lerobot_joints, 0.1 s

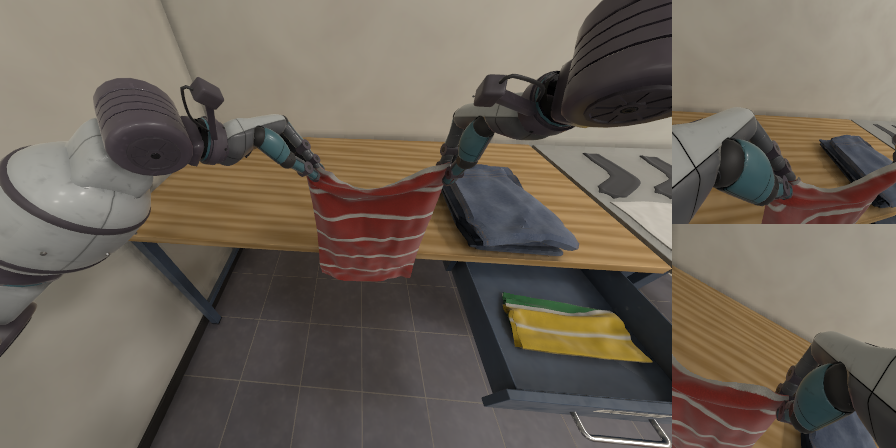R joints -15 120 60 136 67 -65 83, 617 -171 1096, 13 9 -99, 99 1 13, 0, tips 19 53 153, 32 63 155, 7 62 153. L joints 74 53 -27 137 60 -68 77, 617 86 1092, 9 -71 -70, -99 0 -13, 0, tips 19 -52 154, 29 -64 155, 5 -64 155. Torso joints 377. Base. Head 5 45. Camera 235 7 1329, 70 6 -71, 9 -100 0
{"right_j1.pos": -15.0, "right_j2.pos": 119.6, "right_j3.pos": 59.9, "right_j4.pos": 136.5, "right_j5.pos": 67.1, "right_j6.pos": -65.1, "right_j7.pos": 83.0, "right_grip.pos": 0, "right_thumb_x.pos": 18.6, "right_thumb_y.pos": 53.1, "right_thumb_z.pos": 152.7, "right_index_x.pos": 31.6, "right_index_y.pos": 63.4, "right_index_z.pos": 155.3, "right_middle_x.pos": 6.6, "right_middle_y.pos": 62.1, "right_middle_z.pos": 153.1, "left_j1.pos": 73.6, "left_j2.pos": 53.1, "left_j3.pos": -26.7, "left_j4.pos": 136.9, "left_j5.pos": 60.5, "left_j6.pos": -67.7, "left_j7.pos": 77.3, "left_grip.pos": 0, "left_thumb_x.pos": 18.5, "left_thumb_y.pos": -51.8, "left_thumb_z.pos": 154.0, "left_index_x.pos": 29.3, "left_index_y.pos": -63.9, "left_index_z.pos": 155.2, "left_middle_x.pos": 5.1, "left_middle_y.pos": -64.3, "left_middle_z.pos": 155.4, "t1.pos": 376.8, "forward.pos": 0.0, "left.pos": 0.0, "turn_left.pos": 0.0, "pan.pos": 5.0, "tilt.pos": 45.0}

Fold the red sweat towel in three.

{"right_j1.pos": -15.5, "right_j2.pos": 119.9, "right_j3.pos": 59.6, "right_j4.pos": 136.1, "right_j5.pos": 66.0, "right_j6.pos": -64.5, "right_j7.pos": 83.3, "right_grip.pos": 0, "right_thumb_x.pos": 24.9, "right_thumb_y.pos": 82.6, "right_thumb_z.pos": 140.3, "right_index_x.pos": 28.1, "right_index_y.pos": 41.0, "right_index_z.pos": 145.4, "right_middle_x.pos": 6.9, "right_middle_y.pos": 55.1, "right_middle_z.pos": 149.7, "left_j1.pos": 73.2, "left_j2.pos": 52.9, "left_j3.pos": -27.0, "left_j4.pos": 136.4, "left_j5.pos": 60.0, "left_j6.pos": -67.3, "left_j7.pos": 76.9, "left_grip.pos": 0, "left_thumb_x.pos": 24.8, "left_thumb_y.pos": -84.4, "left_thumb_z.pos": 140.3, "left_index_x.pos": 28.6, "left_index_y.pos": -42.7, "left_index_z.pos": 145.8, "left_middle_x.pos": 6.5, "left_middle_y.pos": -53.9, "left_middle_z.pos": 149.7, "t1.pos": 376.9, "forward.pos": 0.0, "left.pos": 0.0, "turn_left.pos": 0.0, "pan.pos": 5.0, "tilt.pos": 45.0}
